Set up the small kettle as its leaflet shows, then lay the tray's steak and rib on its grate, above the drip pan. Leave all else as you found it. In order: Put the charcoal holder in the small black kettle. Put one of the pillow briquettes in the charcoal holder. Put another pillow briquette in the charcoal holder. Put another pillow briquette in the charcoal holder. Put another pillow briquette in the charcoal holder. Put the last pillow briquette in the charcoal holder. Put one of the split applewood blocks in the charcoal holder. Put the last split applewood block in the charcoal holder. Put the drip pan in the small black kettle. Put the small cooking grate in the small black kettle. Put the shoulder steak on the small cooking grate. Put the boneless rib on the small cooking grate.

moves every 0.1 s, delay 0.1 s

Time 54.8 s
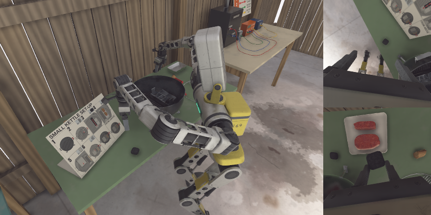C539 R493711621479598507553505585045e555633573 L462673433500600500490500600110e507629377

R498500499
hold
hold
hold
R501497499499500499500
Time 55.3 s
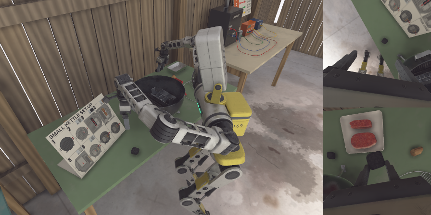C539 R494711621480598508553504585045e556633573 L462674433500600500491500600110e507629377

R501482492497501496500
R503465484494502492500
R504453480492502490500
R504451478491502488500
R504455473491502488500
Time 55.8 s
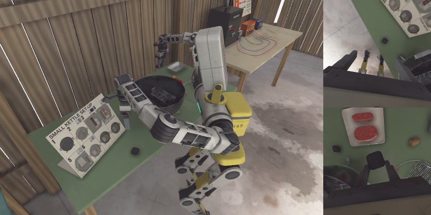C539 R495693613495600498556505582045e553626569 L462674433500600500491500600110e507629377

R505461468491503488500
R506474459491503488500
R506487451490502488500
R506495446490502488500
R506499444490503488500e497485486
